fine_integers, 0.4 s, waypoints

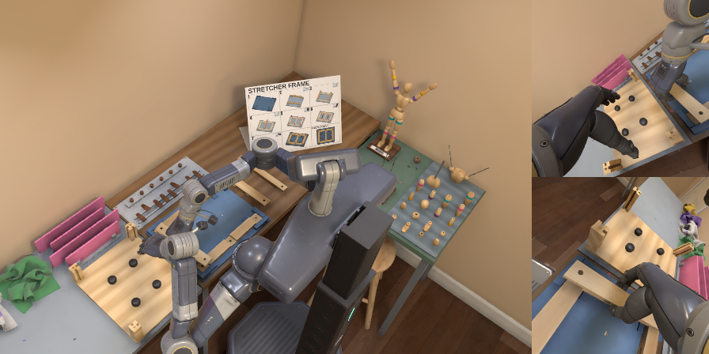R 405 177 39, -3 -20 -98, -2 98 -20, 31, tips 15 22 124, 23 67 126, 7 68 124, -10 43 56, -22 42 50. L 348 322 202, 0 0 -100, -100 0 0, 96, tips 15 12 123, 21 -106 124, 4 -106 125, -13 -107 122, -28 -104 102. Base. Camera -337 828 1571, 37 -54 -76, -76 -64 9
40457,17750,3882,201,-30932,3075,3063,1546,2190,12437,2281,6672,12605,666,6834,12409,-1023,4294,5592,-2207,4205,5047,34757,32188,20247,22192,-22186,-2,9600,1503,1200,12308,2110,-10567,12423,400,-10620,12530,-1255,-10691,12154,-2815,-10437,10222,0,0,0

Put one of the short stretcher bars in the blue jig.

40573,17673,3919,40,-31105,2949,1577,1918,4595,11820,2077,4844,12008,650,6259,12213,-1057,4236,5577,-2143,4122,5083,34774,32151,20252,22190,-22184,1,9600,1503,1200,12308,2110,-10567,12423,400,-10620,12530,-1255,-10691,12154,-2815,-10437,10222,18,-5,2
